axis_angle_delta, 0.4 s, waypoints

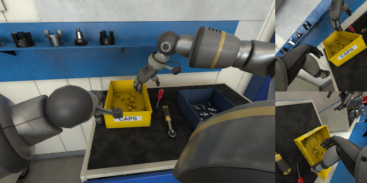R 533 -481 980, 11 -47 -87, 62 72 -31, 70, tips 12 -2 105, 18 80 105, 4 81 105, -11 81 103, -23 80 90. L 568 -256 981, 22 -22 -95, -67 67 -31, 50, tips 12 -8 104, 20 -70 105, 5 -71 105, -8 -34 56, -18 -33 50. Camera 268 -70 1262, 53 -67 -53, -78 -62 0

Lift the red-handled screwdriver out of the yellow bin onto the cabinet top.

done
